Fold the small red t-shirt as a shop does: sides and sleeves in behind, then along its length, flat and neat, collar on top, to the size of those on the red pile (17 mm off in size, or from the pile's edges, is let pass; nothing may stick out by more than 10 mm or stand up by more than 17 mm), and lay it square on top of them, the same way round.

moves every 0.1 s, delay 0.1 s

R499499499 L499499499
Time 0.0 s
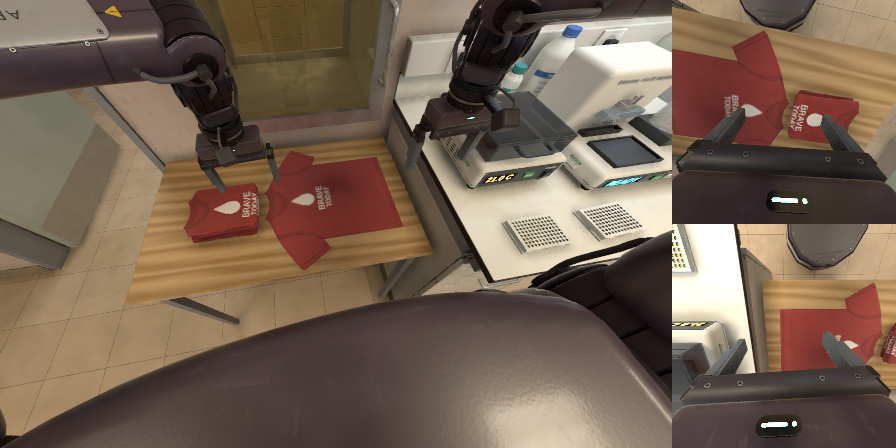C559 R549585339500600500403500474110e599501283 L448599336500600500403500474110e404514277

hold
R501499498
R503498498 L500500498
R505498499501501501500
R507497499
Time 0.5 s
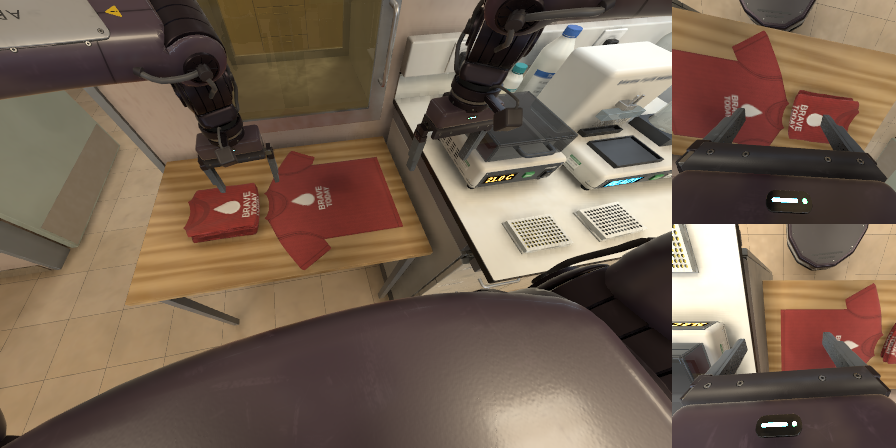C559 R551584339499600500403499475110e600502282 L448599335500600500403500474110e404514277

R509497499501501501500e504500494
R510497499501502502500e504500492
R511497499501502502500e507502491
R512497498502502503500e508504491
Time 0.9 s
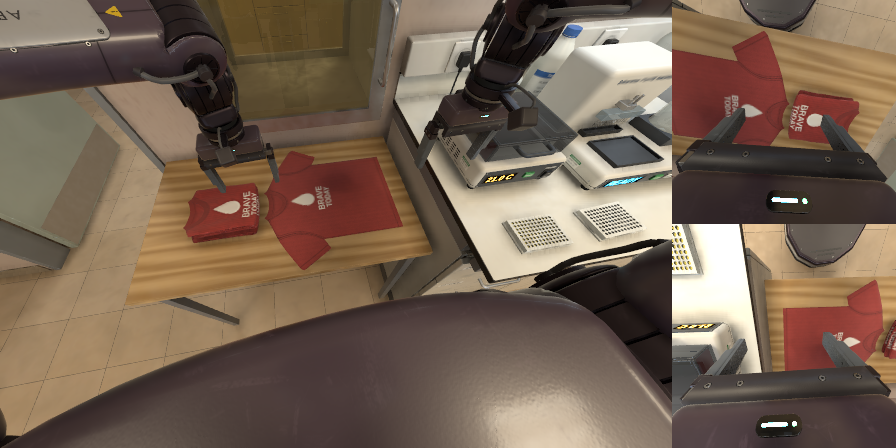C559 R554583339497600502403497477110e602502279 L448599335500600500403500474110e404514277

R514497498502502503500e510505489 L499499499
R514498497501502504500e510507489
R514499496501501504500e511508488
R513500496502501505500e511510488
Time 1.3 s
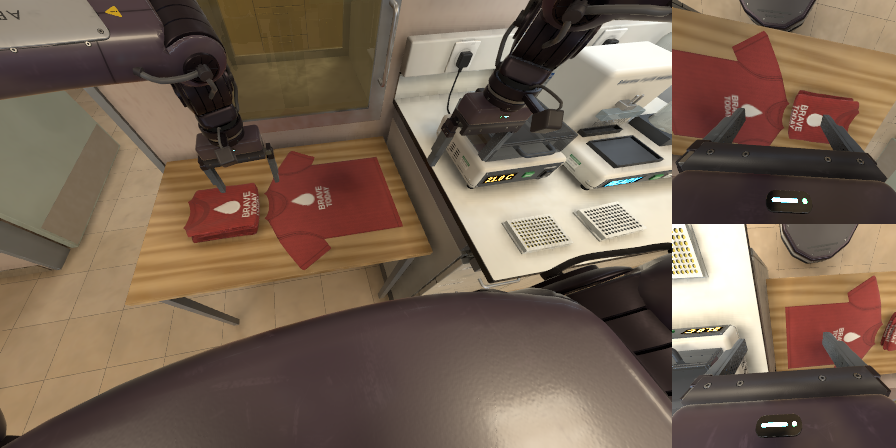C559 R561583338491600504403492479110e607505273 L448599336500600500403500474110e404514277

R512502495502501505500e512512488
R510503494501500506500e512514489
R508504494501499507500e511515490
R506506494501499507500
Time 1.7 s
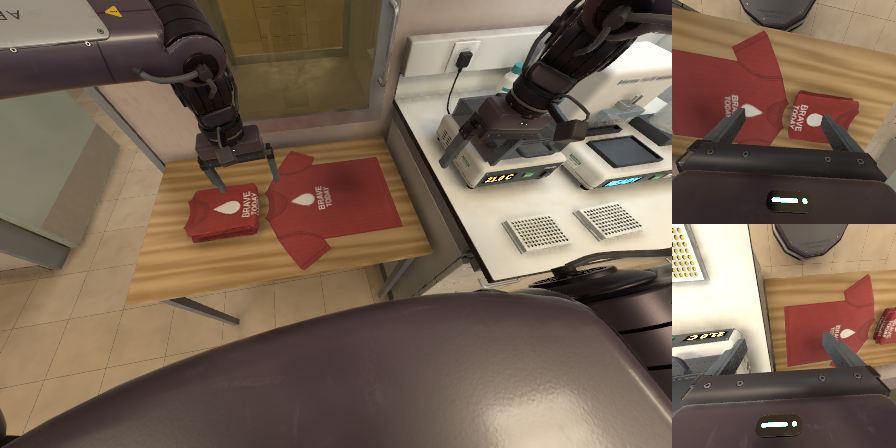C559 R566584337482598506404484479110e613511267 L447599336500600500403500474110e404514277

R503508494501498507500
R499509494501496508500
R494509494501495509500e511524496
R490509494502494509500e511528498
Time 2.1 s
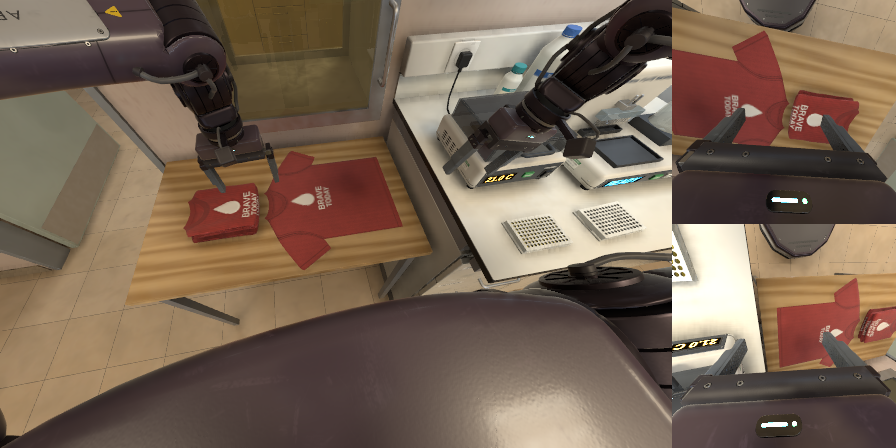C559 R566588335470595506407472475110e618520262 L447599336500600500403500474110e404514277

R487510494502493508500e509528501
R483510494502492508500e507528505
R479510495502490509500e505527508
R476508495502489509500e502526512
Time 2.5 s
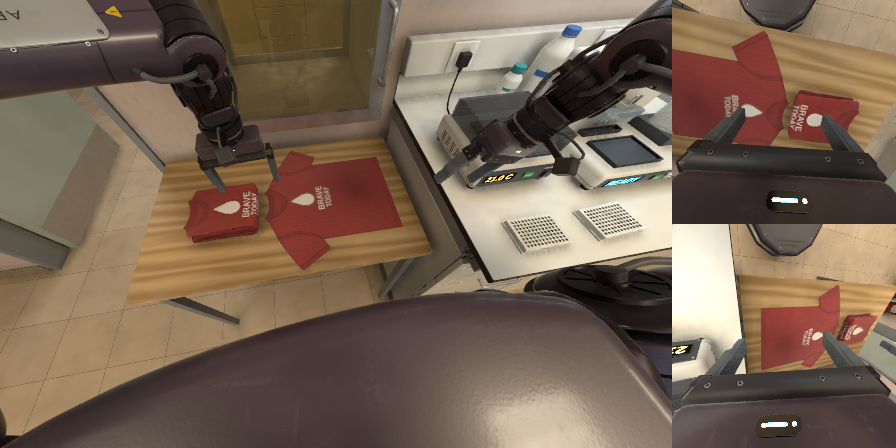C559 R560593333457590505415461463110e622532262 L447599336500600500403500474110e404514277

R473507495503488508500e500527515
R470506495504486507500e499525518
R468505494504485506500e497521521
R468503493504484505500e495517523
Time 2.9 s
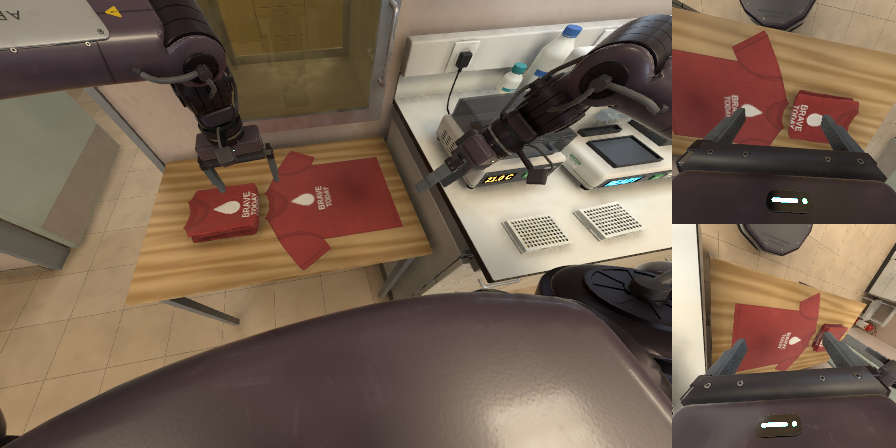C559 R548596332446584499430454446110e623542267 L447599336500600500403500474110e404514277

R469502493504484504500
R469501493505483503500
R471500492506483502500e491507525 Le502501502
R473499491506483501500e490501523
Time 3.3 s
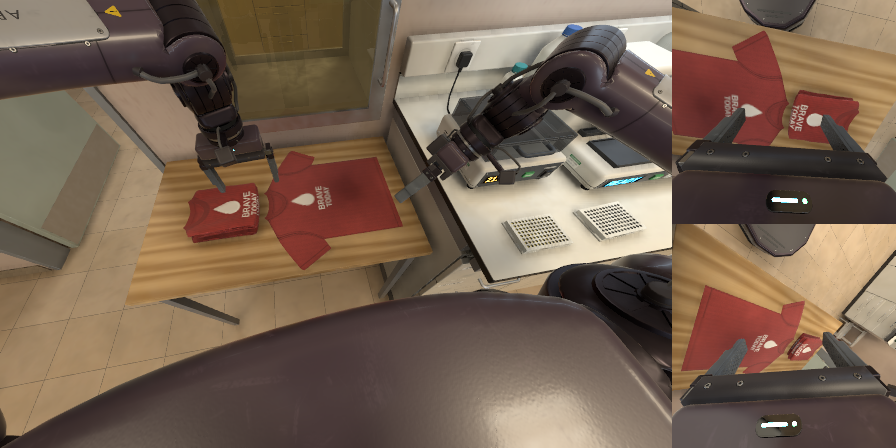C559 R535597329443581490448455427110e621548276 L447599336500600500403500474110e404514277

R474498491507482500500e488496526 Le501500501
R477499491507482498500e487494525
R482499492507483497500e488491523
R486500493507484496500e486488521
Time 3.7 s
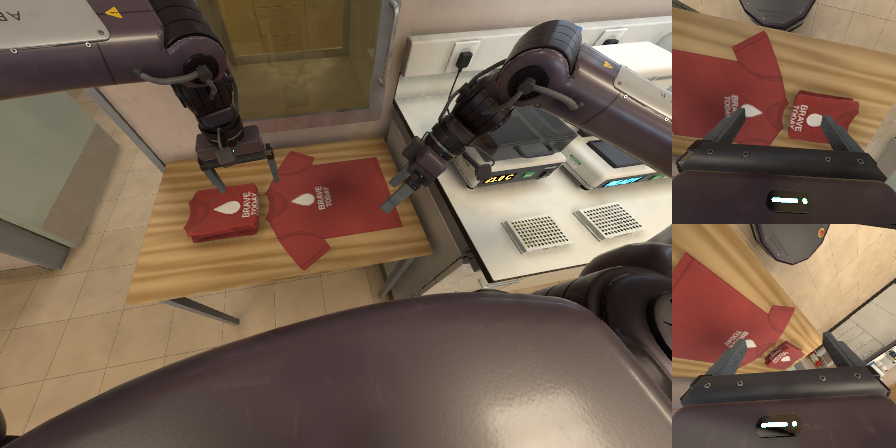C559 R524597325449584483472465411110e615546288 L447599336500600500403500474110e404514277

R490500494507485495500e487485519
R493500495507486494500e486481517
R497500496507487493500e487479514
R500499498507488493500e488478511
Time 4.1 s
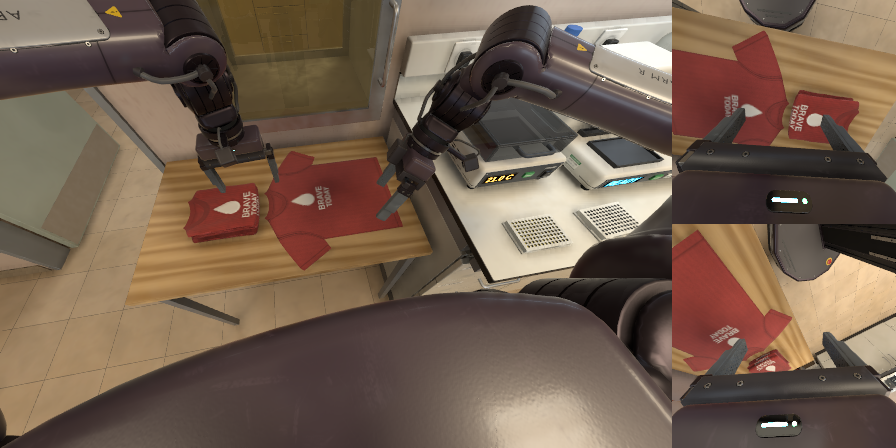C559 R521598324459589482488475404110e611541293 L448599335500600500403500474110e404514277

R503499499507488493500e487477509
R506499501506489492500e489476507
R508498502506491492500e489478505
R509497503506493492500e491478502
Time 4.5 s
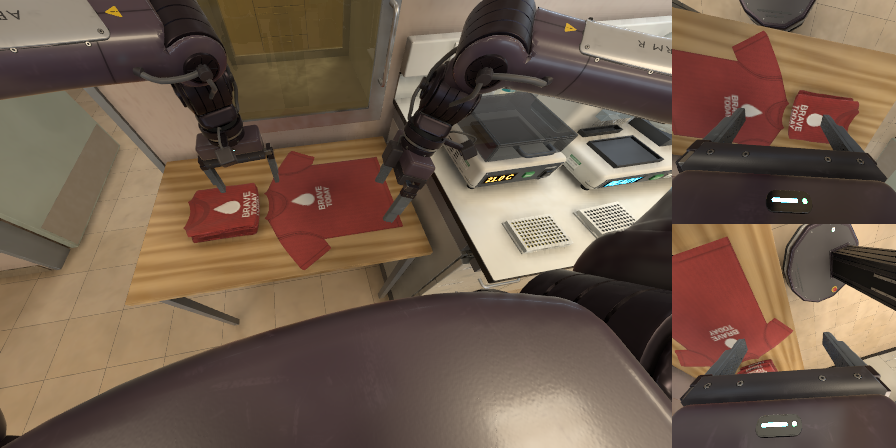C559 R523598324472595485503485401110e607531297 L448599335500600500403500474110e404514277

R511497503506493492500e490478501
R512497504506494492500e491478499
R513496504505495493500e491480498
R513495504504496493500e492482497
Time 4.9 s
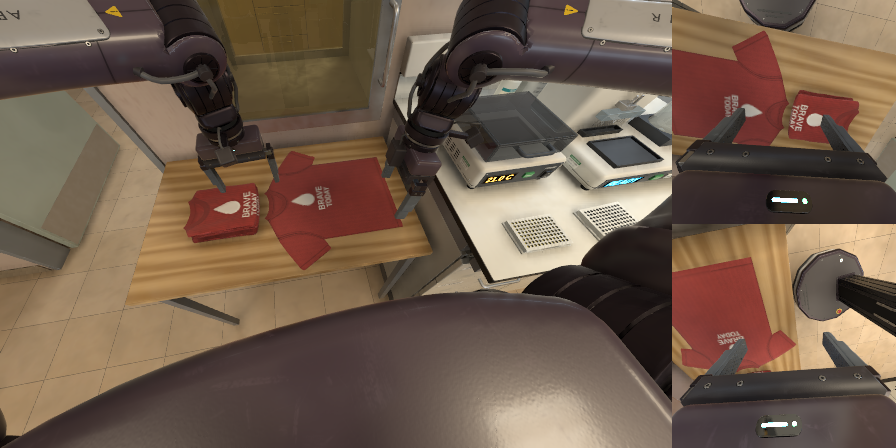C559 R528597327484598491511493401110e604522296 L448599336500600500403500474110e404514277

R513495504504497493500e492483497
R512495504504497494500e493484497
R510495503503497495500e494486497
R509496503503498496500e494489497
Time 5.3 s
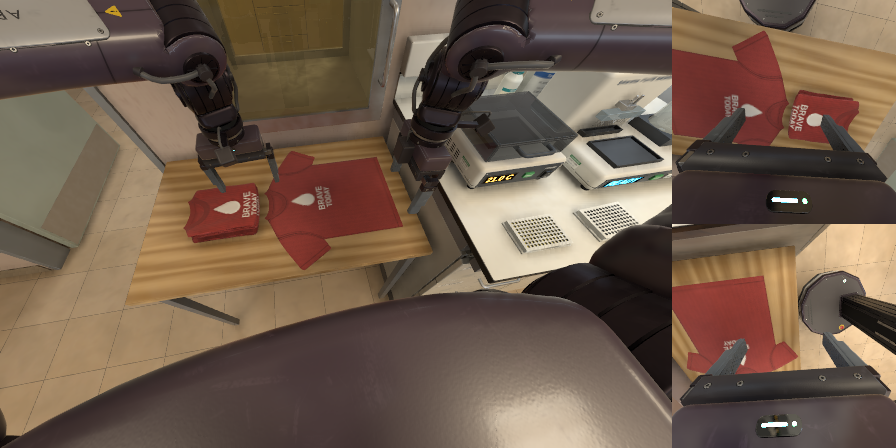C559 R534595329494600496516497401110e601515294 L448599336500600500403500474110e404514277

R508496502503499496500e495491497
R507496501502499497500e496492498
R505497501501499498500e496494499
R503498501e496495500
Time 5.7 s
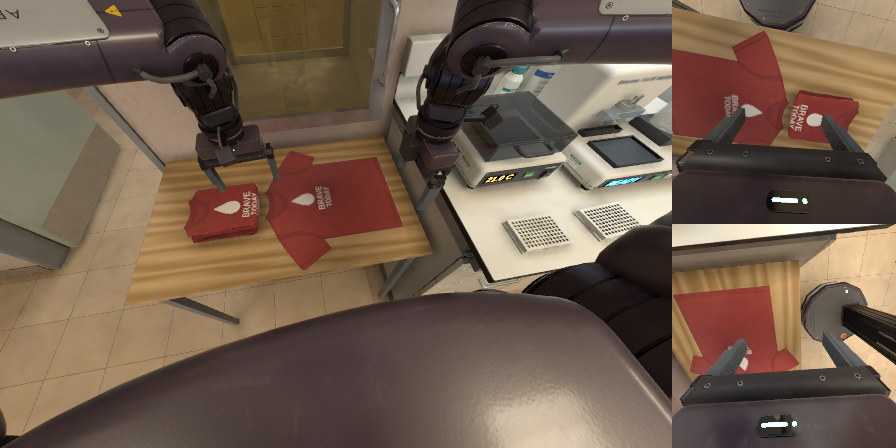C559 R538593330499600499518500402110e600510292 L448599336500600500403500474110e404514277

R501499499501500499500e497497501
hold
hold
hold
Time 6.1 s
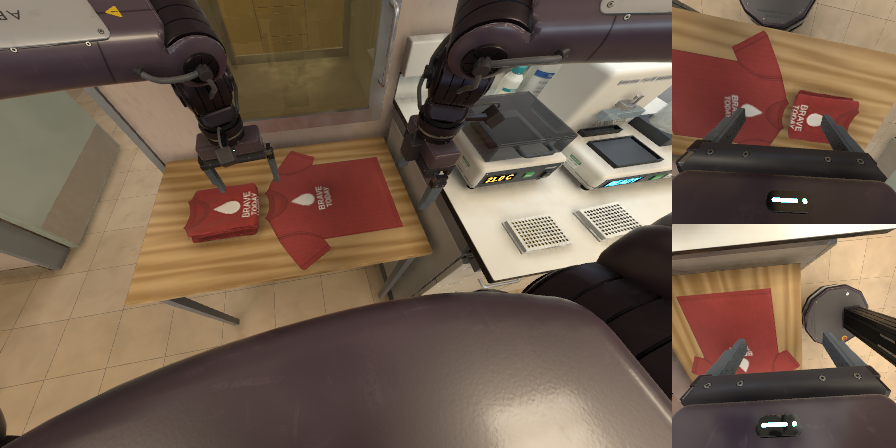C559 R538593330500600500518500402110e600510291 L448599336500600500403500474110e404514277

hold
hold
R499498498
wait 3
B502499500
B510497500
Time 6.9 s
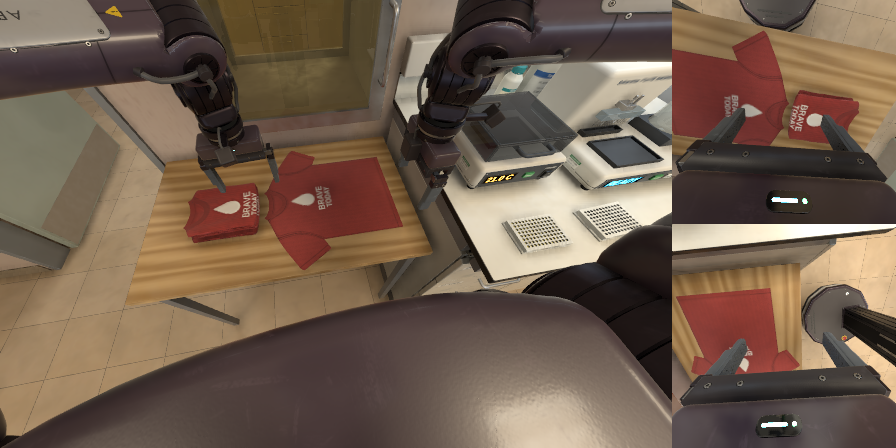C559 R538593330500600500518500402110e600510291 L448599336500600500403500474110e404514277

B521493500
B531490500
B538487500
B541486500
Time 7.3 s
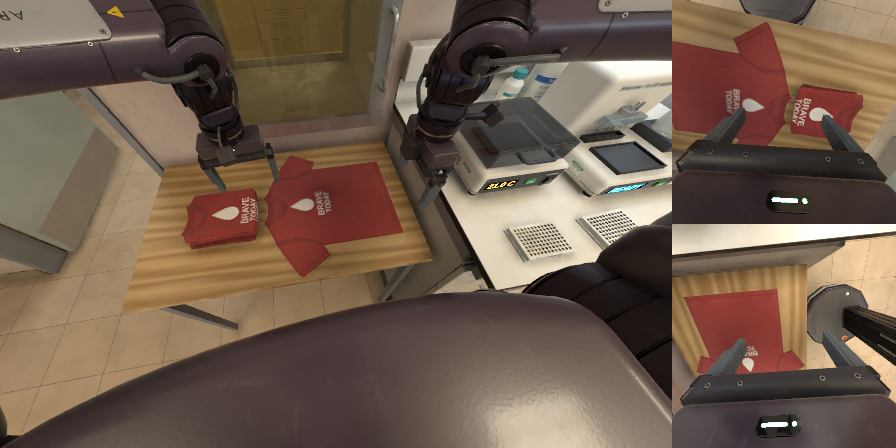C559 R538593331500600501518501402110e600509294 L447599337500600500403500474110e405514279

B540486500
B536488499
B528491499
B518494500
